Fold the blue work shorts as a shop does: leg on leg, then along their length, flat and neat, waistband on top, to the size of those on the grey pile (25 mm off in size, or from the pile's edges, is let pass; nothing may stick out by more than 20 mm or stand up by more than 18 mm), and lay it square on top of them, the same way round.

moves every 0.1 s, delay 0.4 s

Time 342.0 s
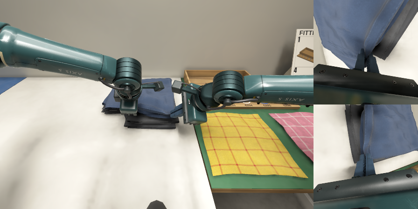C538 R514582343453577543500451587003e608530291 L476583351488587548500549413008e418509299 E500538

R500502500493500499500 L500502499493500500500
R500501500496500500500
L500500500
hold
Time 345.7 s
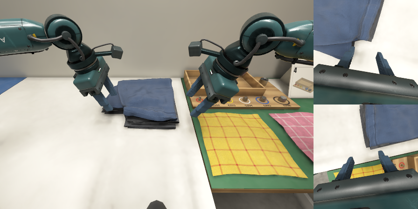C538 R525562330461590521499477597064e612519283 L463567340528595516501516401057e390517284 E500538

R515493494499501497500 L492507499496501484500
R515493494498501497500 L492509499496501484496
R516493494498500496500 L492511500497501484500
R516493494499500496500 L493513500497501485495
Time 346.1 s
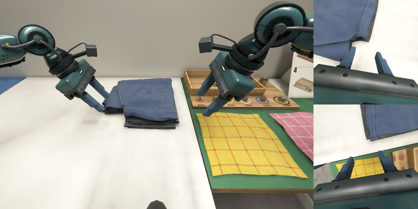C538 R533559328467592520500479598064e615518280 L458568340550586510500512401052e381526278 E500538

R516494494499501496500 L494514499497500485500
R515495495499501496500 L495514500497500485500
R513495496499501497500 L496513500497501487500
R511495496499501498500 L497511500498501489500
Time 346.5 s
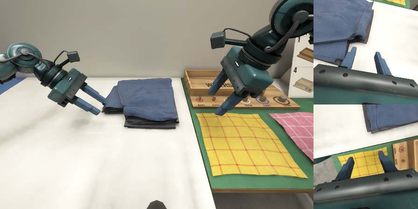C538 R539556325472594518499481598064e617518276 L454572339570572505501506400048e377534273 E500538

R508496497499500498500e502495494 L499508499498500492500
R505498498500500498500e501496496 L500506499499500494500e500503500
R503499499
L500501500
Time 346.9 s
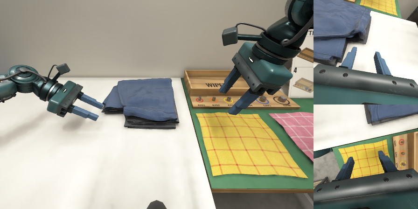C538 R546553323477596518500482598064e620518273 L452578339583555501501502400046e375542271 E500538

hold
hold
L503501500500500499503
L507503500499500497510
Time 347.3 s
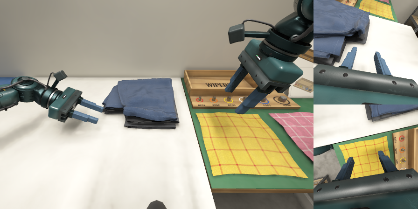C538 R548552322479596517500482598064e620517272 L451580339588547501501500400046e375543271 E500538

L511505499499500495500
L513507499500500495508
L515507499500500494500
L516506500500500494507
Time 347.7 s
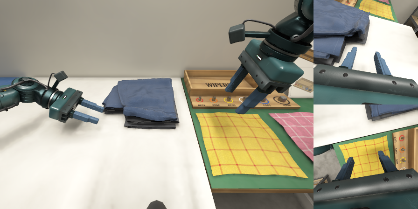C538 R548552322479596517500482598064e620517272 L452581339589546500500500400050e375544271 E500538

L517505500500500494500
L517504499500500494500
L518503499
L518503500
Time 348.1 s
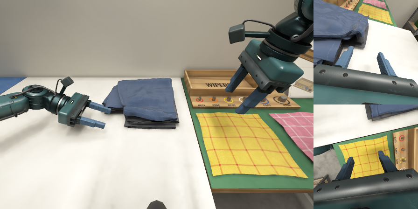C538 R548552322479596517500482598064e620517272 L458584339592538500500499400067e376547272 E500538

L515502500
L511501500
hold
hold
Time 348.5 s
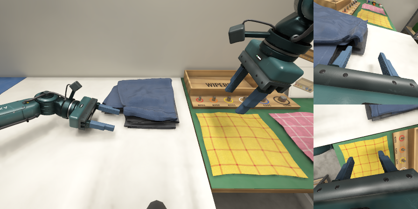C538 R548552322479596517500482598064e620517272 L466585339595533500500499400070e378550275 E500538

hold
L505500498
L509500497501501499500
L511500497
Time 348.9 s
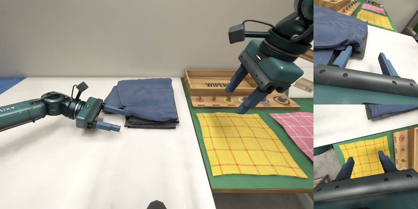C538 R548552322479596517500482598064e620517272 L470586339595533500500499400070e380551277 E500538

L511500497500500500500
L510500497e502495504
L508500496e501497502
L506499494e499498499
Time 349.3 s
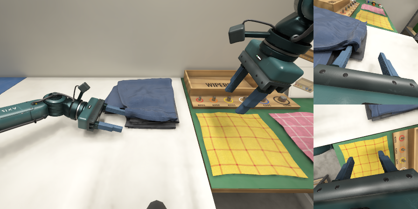C538 R548552322479596517500482598064e620517272 L472586338595532500500500400070e380551277 E500538

L503499491
L501498490
L501499489
L500499489
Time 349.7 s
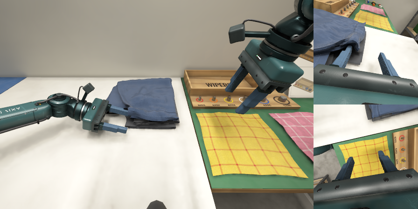C538 R548552322479596517500482598064e620517272 L476586337595532500500500400070e381551278 E500538

L499499490
L500499493
hold
hold
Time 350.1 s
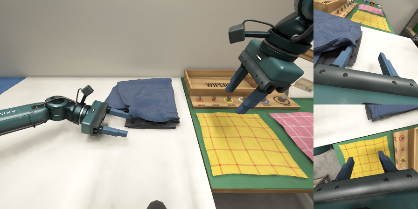C538 R548552322479596517500482598064e620517272 L477585332595532500500500400070e379550276 E500538

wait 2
L496499499
L492498498
L490498497
L489498496
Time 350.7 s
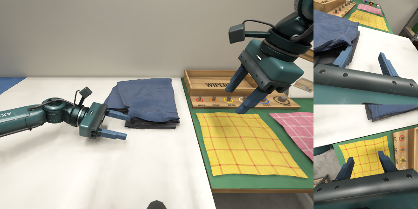C538 R548552322479596517500482598064e620517272 L476585330595532500500500400070e378550274 E500538

L486498496
L484498497
L480496499500500502500
L476494500500500504500
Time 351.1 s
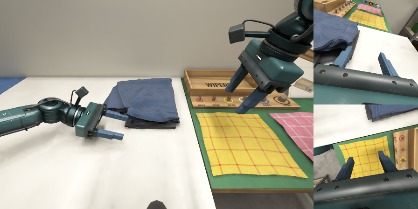C538 R548552322479596517500482598064e620517272 L474584329595532500500500400070e376549272 E500538

L473491501500500505500
L472490503500500505500
L474489504500500504500
L477490504
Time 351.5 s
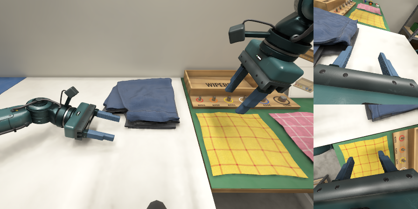C538 R548552322479596517500482598064e620517272 L467583328594533500500500400070e374548267 E500538

L487494503500500501500
hold
L500500500
hold
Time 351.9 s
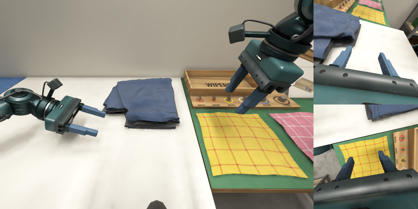C538 R548552322479596517500482598064e620517272 L455579329592540500500500400070e371545263 E500538

hold
R498501503500502501500
R496501507500504501500
R494502511501506502500
R492503514502507503500
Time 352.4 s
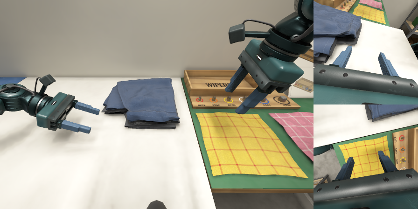C538 R548552322479596517500482598064e620517272 L451577329591540500500500400070e371544262 E500538

R491504518502509503500
R489504521502511504500
R486505524502513505500
R485505527503514505500
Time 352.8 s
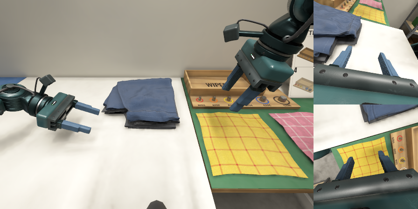C538 R546553325478596520507481598064e619516273 L451577329591540500500500400070e371544262 E500538

R485505528503514505500
R485505528503515505500e487495513
R484505528503515506500e486495513
R484505528504515506500
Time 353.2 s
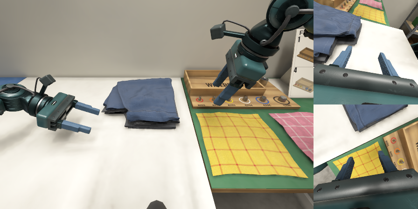C538 R541555335476594526525480595064e616516278 L451577329591540500500500400070e371544262 E500538

R485506528503515505500
R485505528503514505500
R484505528503514505500
R484505527504515505500
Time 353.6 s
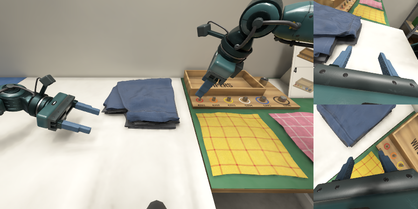C538 R534557348476590535547479586064e609515284 L451577329591540500500500400070e371544262 E500538

R484506528504515506500
R485506528503515506497
R485505528503515505500e476500514
R484505528503515505500e474499513
